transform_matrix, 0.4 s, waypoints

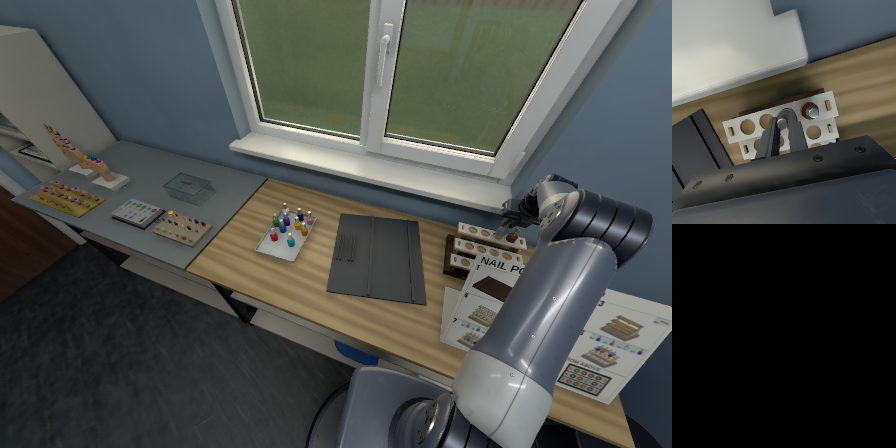R 724 -197 191, 34 -1 -94, -3 -100 0, 14. Base. Camera 16 178 810, 63 22 -75, 32 -95 0
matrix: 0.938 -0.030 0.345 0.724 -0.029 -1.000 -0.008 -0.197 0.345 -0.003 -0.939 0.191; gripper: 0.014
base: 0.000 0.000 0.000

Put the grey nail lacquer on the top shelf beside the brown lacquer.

matrix: 0.938 -0.030 0.345 0.723 -0.029 -1.000 -0.009 -0.196 0.345 -0.002 -0.939 0.191; gripper: 0.009
